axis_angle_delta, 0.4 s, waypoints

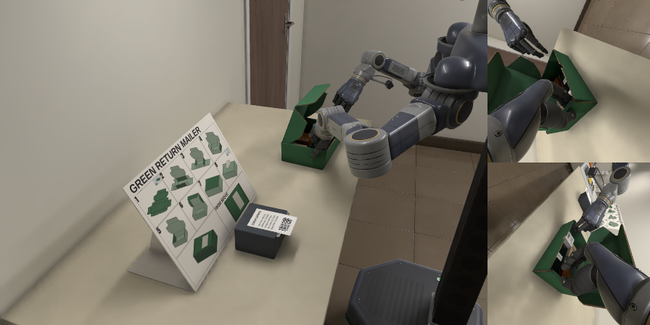R 422 -122 109, 42 0 -91, 0 100 0, 11, tips 15 32 124, 24 58 126, 4 58 125, -10 42 56, -22 41 51. L 440 111 60, 43 0 -91, 0 100 0, 3, tips 16 -38 124, 25 -56 125, 7 -57 125, -10 -43 56, -22 -42 51. Base. Camera 102 1275 742, 40 -76 -51, -89 -46 -2

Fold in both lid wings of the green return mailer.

right position: -3.8 2.0 5.0; rotation: 0.65 0.15 -0.75 8.5; gripper: 2.6; thumb: 0.0 -0.6 0.1; index: -0.1 1.1 0.0; middle: 0.1 0.9 0.1; ring: 0.0 -0.2 0.8; little: 0.1 -0.2 0.6
left position: 0.0 0.0 -0.2; rotation: 0.07 -0.03 1.00 0.5; gripper: 0.0; thumb: 0.4 -3.3 -1.7; index: -0.5 1.6 -0.8; middle: -0.2 1.5 -0.8; ring: 0.0 0.0 0.0; little: 0.1 0.0 0.0
base: 0.0 0.0 0.0
